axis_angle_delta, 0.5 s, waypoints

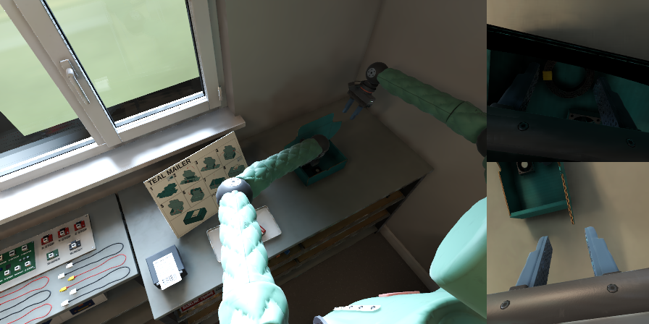R 930 -430 221, -8 40 -91, 98 21 0, 41. L 851 -212 18, 24 5 -97, 21 -98 0, 65. Base. Camera 112 257 1180, 58 -13 -80, -26 -96 -4

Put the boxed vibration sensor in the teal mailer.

right position: 0.1 0.0 -0.1
left position: -0.1 0.1 0.8; rotation: -0.71 -0.34 0.62 0.4
base: 0.0 0.0 0.0
